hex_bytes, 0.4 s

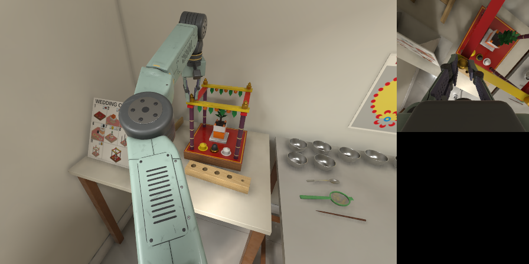R -27 269 656, -5 98 20, 98 0 22, 21. Base. Head 17 34. Camera 1362, 0 56 83, 100 0 0

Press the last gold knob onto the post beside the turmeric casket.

80B7FB7BD800800800FFF800800800800800
